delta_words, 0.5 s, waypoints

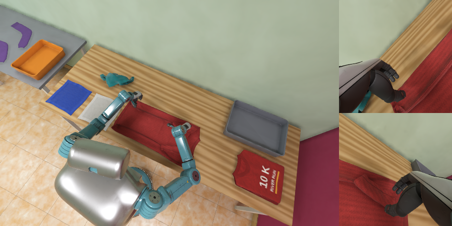R 206 1208 447, 0 100 0, 76 0 65, 44, tips 15 17 124, 21 76 125, 4 76 125. L -159 1209 691, 0 100 0, -53 0 -85, 37, tips 15 -21 124, 21 -73 125, 4 -73 125. Base. Camera 1296, 7 90 44, 100 -8 0

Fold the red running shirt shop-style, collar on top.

R right 0 tipaway 0 close 1t500500500i500500500m500500500 L right 0 tipaway 0 close 1t500500500i500500500m500500500 B502431562
